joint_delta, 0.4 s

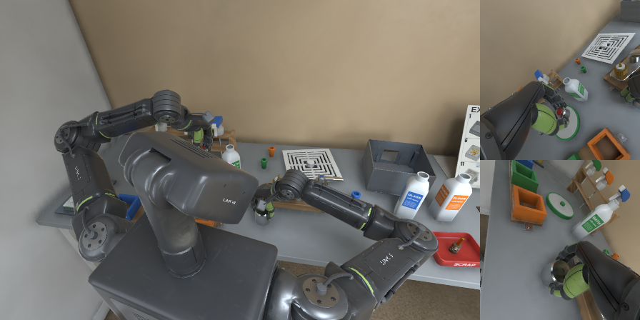R joints 74 38 -75 123 68 -66 23, 392 -19 41, 0 0 -100, 49 87 0, 45, tips 15 16 124, 24 76 125, 6 76 125, -10 40 61, -21 39 55. L joints 118 53 -80 123 88 -95 69, 407 180 253, -1 -1 -100, -100 0 1, 17, tips 15 -28 125, 24 -60 126, 6 -61 125, -10 -43 56, -22 -41 51. Torso joints 275. Base. Camera -156 -188 716, 72 32 -61, 36 -93 -5

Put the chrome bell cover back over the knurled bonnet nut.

R539494529496552469499485t500515498i499492499m500493498r500501497l500501497 L500500500500500500500485t501482495i498510497m500508496r500500500l500500500 B500500500
